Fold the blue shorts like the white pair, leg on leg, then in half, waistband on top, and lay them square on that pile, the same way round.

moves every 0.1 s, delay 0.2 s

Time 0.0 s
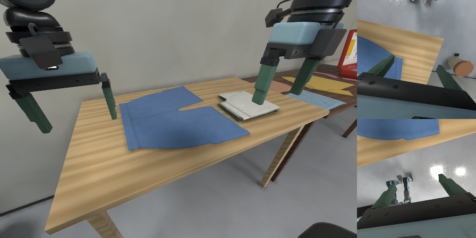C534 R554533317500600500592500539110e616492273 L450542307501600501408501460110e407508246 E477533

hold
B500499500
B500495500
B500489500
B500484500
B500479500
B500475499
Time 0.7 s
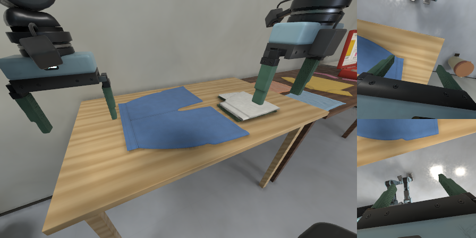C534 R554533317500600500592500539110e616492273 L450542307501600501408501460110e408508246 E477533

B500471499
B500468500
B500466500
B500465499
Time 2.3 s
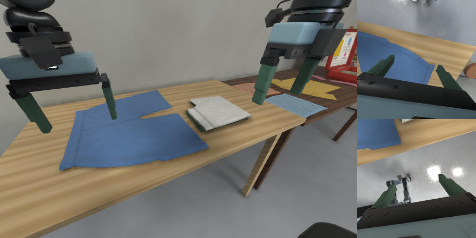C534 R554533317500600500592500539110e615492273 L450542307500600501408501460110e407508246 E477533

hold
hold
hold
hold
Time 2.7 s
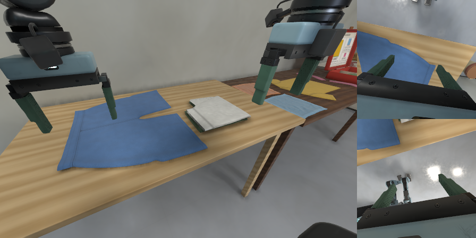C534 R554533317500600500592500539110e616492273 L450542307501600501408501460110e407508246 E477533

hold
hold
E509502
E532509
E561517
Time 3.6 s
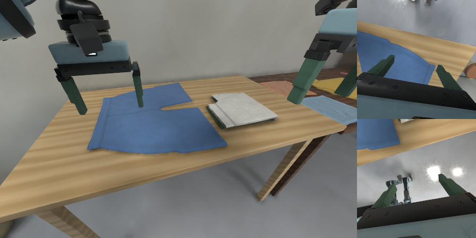C537 R571532304500600500598500520110e623491249 L467541316501600500402501480110e413506265 E488537

hold
hold
hold
hold
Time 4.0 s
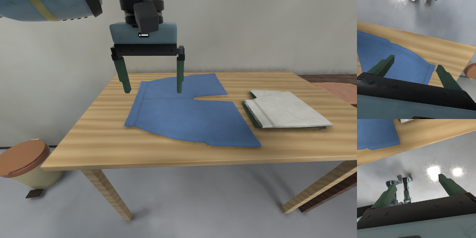C540 R585531289500600500600500500110e624490225 L485540322501600500400501499110e422505282 E500540

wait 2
R501500500
R502500499
R505500498
R509501497500501501500e504503493
R512502496500501502500e506505491
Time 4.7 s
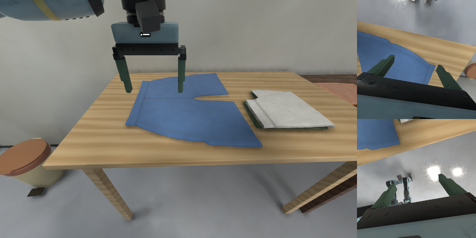C540 R585531289500600500600500500110e625490224 L486540322501600500400501500110e422505282 E500540

R514502495500501502500e507506489
R517503494500501502500e508508488
R519504493501501502500e510510486
R520505491501501503500e511513485
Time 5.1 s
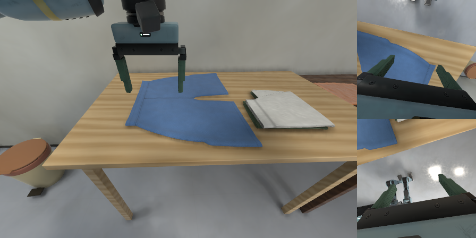C540 R589531287498600500600502499110e627492220 L486540322501600500400501500110e422505282 E500540

R521507490500500504500e512515485
R521510489499500505500e513518486
R520512489499499505500e513519486
R519514489500498506500e512521486
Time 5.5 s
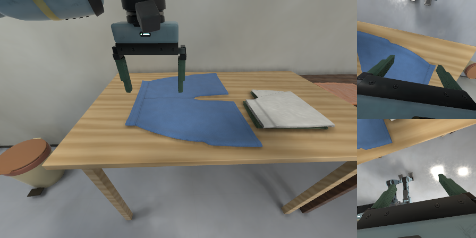C540 R598533284493600501600507497110e632498214 L486539322501600500400501500110e422505282 E500540

R518517490500497506500e512523487
R516519490499496507500e513527490
R512521491499495508500e512528493
R508524493499493508500e511530496
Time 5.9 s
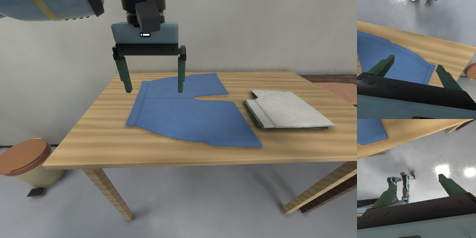C540 R607540279483599500599517500110e638508208 L486540322501600500400501500110e422505282 E500540

R504525495499491508500
R501525497499490508500
R497525499500489508500e508531506
R492525502501487508500e507533512
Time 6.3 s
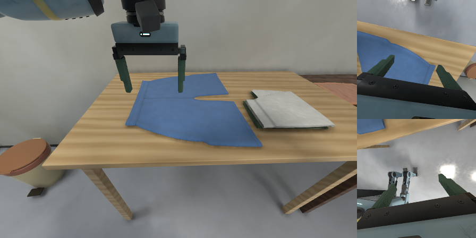C540 R611550275471596496595529510110e643521206 L486539322501600500400501500110e422505282 E500540

R488524506501485507500e506534517
R486523511502484506500e503529522
R483520516504484506500
R481518519505483506500e499525529
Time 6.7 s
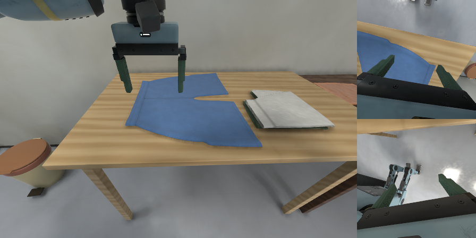C540 R608561276461592490587540528110e646535211 L486540322501600500400501500110e422505282 E500540

R478515523506482505500e497523535
R476513527507482503500e494514537
R473510530508481502500e491510540
R472506531509481501500e489505540
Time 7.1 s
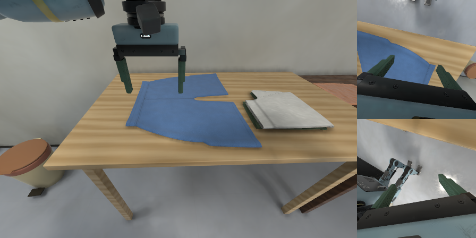C540 R600570284456589485573545552110e645547223 L486540322501600500400501500110e422505282 E500540

R473505529508482499500e487499539
R473502528508482497500e486495537
R473499527509482496500e485491534
R475498525509483496500e484489531
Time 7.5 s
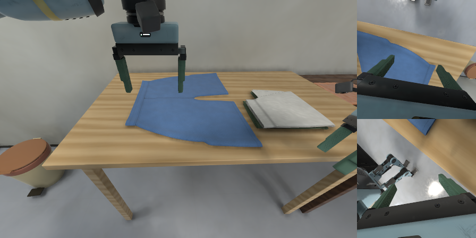C540 R588572297460590484554538575110e641548240 L486539322501600500400501500110e422505282 E500540

R477496523508484495500e483486529
R479496521507485493500e483482526
R480494520507486492500e483481523
R482493518507487492500e484482519
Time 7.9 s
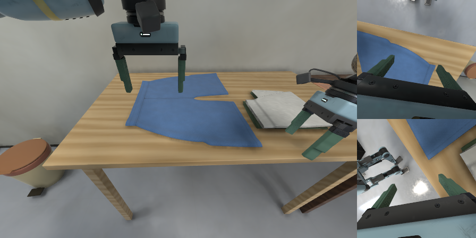C540 R577572309470594486533524591110e633544255 L486540322501600500400501500110e422505282 E500540

R485493515507489493500e485481516
R488493514506490493500e487481513
R490493513505491493500e486485512
R492493511505492493500e487485510
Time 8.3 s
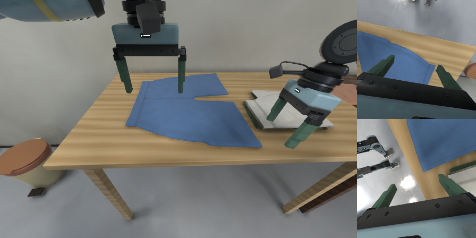C540 R569569317484598491516512598110e626535264 L486540322501600500400501500110e422505282 E500540

R494494509504493494500e490485506
R495494507504495495500e491487505
R496495506503496496500e493491504
R497496504502497497500e495494503
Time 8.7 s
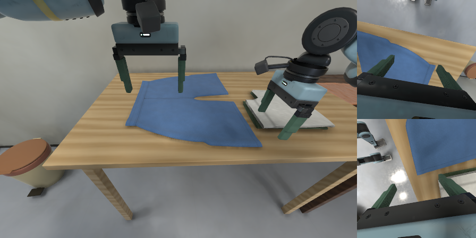C540 R565566321495600497504504600110e620528269 L486540322501600500400501500110e423505282 E500540

R498498502501498498500e497497502
Re499498500
hold
hold
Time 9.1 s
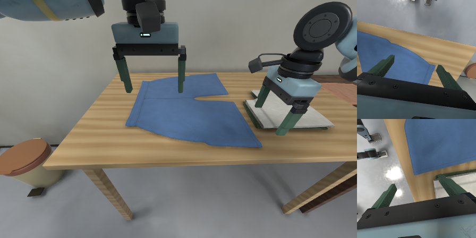C540 R564565323500600500500500600110e618525270 L486540322501600500400501500110e422505282 E500540

R500499500
R500500500500500500497 L500500500500500500497
R500501500 L497502503500503500500
R500503500500500500497 L492504506500506500494
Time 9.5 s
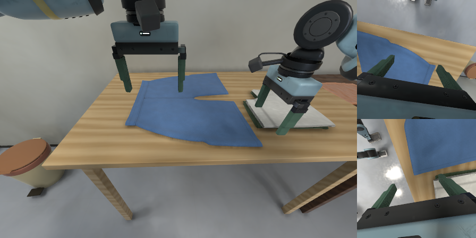C540 R564564323500600500499500600110e618524270 L486539321501600500400501500110e423505282 E500540

R500504501 L488505509500509500500
R500504501501500500495 L487506510500511500496
R500504500 L486508512500512501500
R500504500500500500495 L485508512501513501495
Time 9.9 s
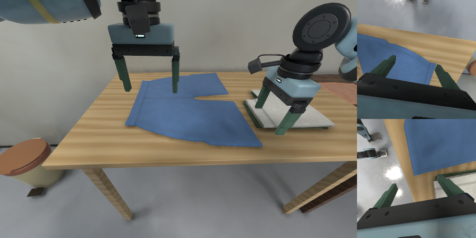C540 R564565323500600500499500600104e618525270 L483541324501600500400501508103e421507283 E500540

R500505501500500500500 L484509513501514500500
R500505501501500500495 L484510513500515500495
R500506501 L484512513500515501500e493506501
R500506501501500500495 L484513513500516501494
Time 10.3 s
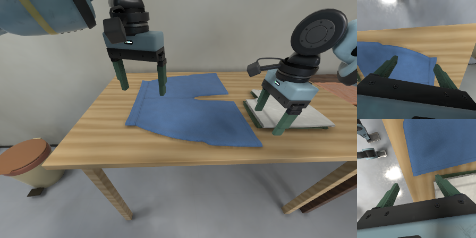C540 R564567324500600501499499600094e618526270 L476544329500600501404500528094e417510284 E500540

R500506500 L484513513501517501500
R500506500500500500494 L484514513501518500495
R500506501 L485514513501518500500
R500507501501500500494 L486515513500518501494
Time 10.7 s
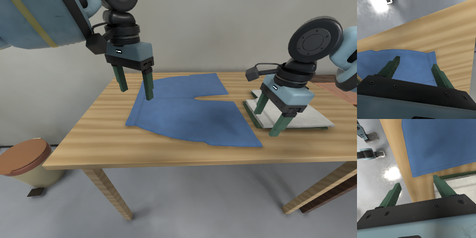C540 R564570324500600502499498600084e619527270 L469550335499600502414499551083e414514284 E500540

R500507501 L487516512500518501500
R500507500501500500495 L488517511501518501494
R500506500 L488517510501518500500e493507500
R500506501500501500494 L489518510500518500495
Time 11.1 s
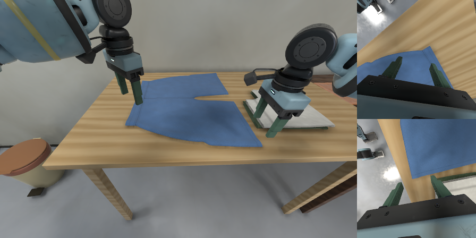C540 R564573324500600503499497600072e619528270 L463557340499600502431498572072e411519285 E500540

R500506501 L491517509500517501500
R500507501501500500496 L492518509501517501495
R501506500 L492518508501516500500
R500505500501500500495 L493518507501516500496
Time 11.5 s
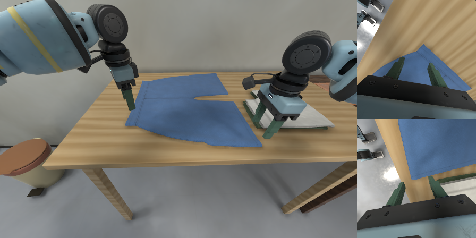C540 R564576325500600503500497600061e619530270 L458564345499600503453497588061e409523286 E500540

R500505501 L495517506500515501500
R500505501500500500497 L496516505500514501496
R500505500 L496515505501513500500
R500504500501500500497 L496515504501512500500
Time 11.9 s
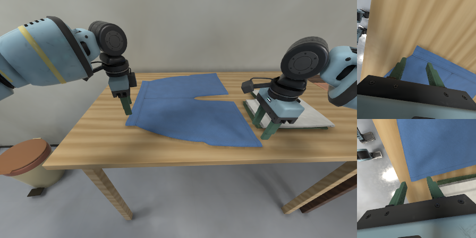C540 R564578325500600505500495600052e620531270 L455572348499600504476496597052e408528287 E500540

R500504500 L497513503500511500500
R500503500 L499512502500509500500
R500502501 L499507502500506500500
L499503501500502500497e500498500
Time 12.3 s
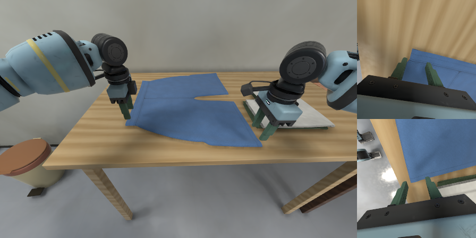C540 R564580325500600506500494600046e621532269 L453579350500600505494495600048e407532287 E500540

hold
hold
hold
hold
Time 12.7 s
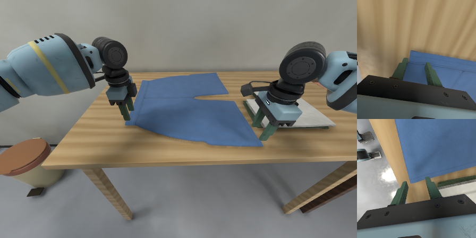C540 R564580325500600505500495600046e620532269 L453580350500600505499495600045e406531287 E500540

R500503499e501496499 L500503500
R500506499e500498499 L500505500
R500507499 L500507500
R500509499 L500509499
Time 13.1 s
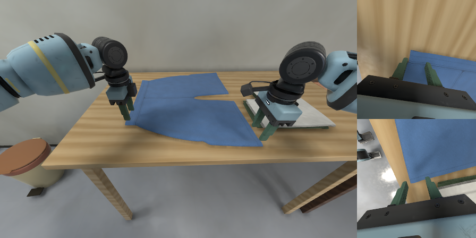C540 R564581325500600505500495600046e620532269 L453581350500600505499495600045e406532287 E500540

R500509500 L500509499
R501510499 L500509499
R501510499 L500510500
R500509499 L500510500
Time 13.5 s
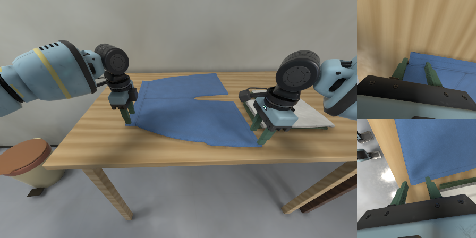C540 R564585325500600505500495600046e621533269 L453585350500600505499495600045e406534287 E500540

R500509499 L499509500
R500509499 L499508500
R500507499 L500507500
R500505500 L500506500
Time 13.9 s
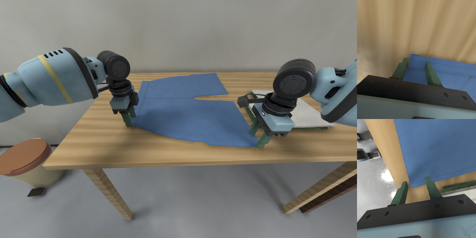C540 R564589324500600505500495600046e621535269 L453589350500600505499495600045e405536287 E500540

R500503500
L500502499
hold
hold
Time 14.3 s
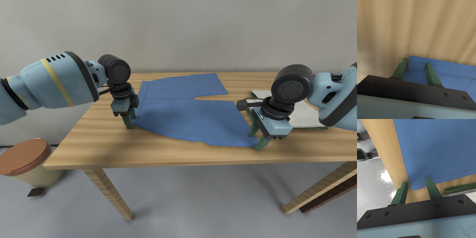C540 R564591324500600506500494600046e622536269 L453591350500600505499495600045e405537287 E500540

R500502500
R500503500
hold
hold
